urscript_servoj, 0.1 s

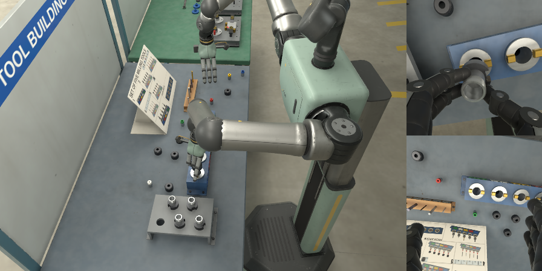R joints -5 118 2 128 -69 20 43, 373 -429 363, 0 0 -100, 0 100 0, 126, tips 0 -75 145, 23 74 147, 0 74 147, -23 74 147. L joints 96 -5 -119 90 -61 3 -115, 462 -65 163, 4 2 -100, -49 -87 -4, 16, tips 0 17 143, 23 -13 145, 0 -17 146, -23 -87 141. Torso joints 896. Base. Camera 475 819 1346, -3 -66 -75, -99 10 -5
servoj([-0.0877, 2.0663, 0.0399, 2.2290, -1.2095, 0.3485, 0.7562]) # right
rq_move(0) # right
set_thumb([0.000, -0.075, 0.145]) # right
set_index([0.023, 0.074, 0.147]) # right
set_middle([0.000, 0.074, 0.147]) # right
set_ring([-0.023, 0.074, 0.147]) # right
servoj([1.6703, -0.0834, -2.0805, 1.5629, -1.0721, 0.0596, -2.0090]) # left
rq_move(223) # left
set_thumb([0.000, 0.017, 0.143]) # left
set_index([0.023, -0.013, 0.145]) # left
set_middle([0.000, -0.017, 0.146]) # left
set_ring([-0.023, -0.087, 0.141]) # left
set_torso([0.896])
set_base([0.000, 0.000, 0.0000])

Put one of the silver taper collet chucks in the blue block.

servoj([-0.0838, 2.0649, 0.0373, 2.2318, -1.2105, 0.3476, 0.7567]) # right
servoj([1.6331, -0.0935, -2.1052, 1.5387, -1.0503, 0.0290, -2.0109]) # left
rq_move(252) # left
set_thumb([0.000, -0.010, 0.129]) # left
set_index([0.023, 0.008, 0.136]) # left
set_middle([0.000, 0.009, 0.134]) # left
set_base([0.000, 0.000, 0.0001])
